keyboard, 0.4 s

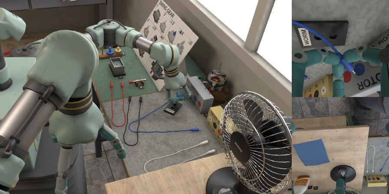R -96 484 370, -1 100 0, 24 0 97, 142, tips 0 -82 147, 71 41 147, -71 41 147. L 201 838 985, 33 94 4, -5 -3 100, 4, tips 0 13 131, 6 -6 131, -5 -7 131. Camera 881, 4 65 76, 100 -7 0

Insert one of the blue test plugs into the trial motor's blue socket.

L> d4 f7 w2
